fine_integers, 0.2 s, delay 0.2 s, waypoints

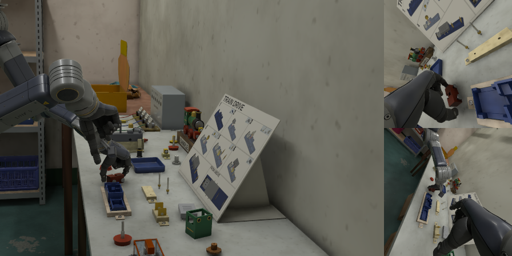R 452 -327 209, 30 14 -94, 21 96 21, 72, tips 15 -12 123, 15 106 124, 6 43 74, -10 40 67, -21 39 60. L 486 17 23, -13 32 -94, -86 -50 -6, 37, tips 15 -11 124, 15 -81 125, 6 -44 74, -10 -40 66, -21 -39 59. Base. Camera 460 -1458 517, 17 96 -22, 98 -17 5
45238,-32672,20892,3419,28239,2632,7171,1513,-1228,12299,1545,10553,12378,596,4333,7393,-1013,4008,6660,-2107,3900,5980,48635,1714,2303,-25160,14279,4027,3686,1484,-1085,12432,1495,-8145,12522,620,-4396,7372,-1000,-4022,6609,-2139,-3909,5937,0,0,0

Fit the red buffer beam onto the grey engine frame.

45214,-32642,20886,3588,28193,2665,7158,1492,-1200,12307,1566,10565,12421,596,4332,7383,-1023,4044,6649,-2076,3899,5982,48612,1724,2328,-25101,14423,3952,1403,1614,-2605,12249,1637,-6413,12331,620,-4396,7272,-974,-4021,6465,-2136,-3910,5791,0,0,0
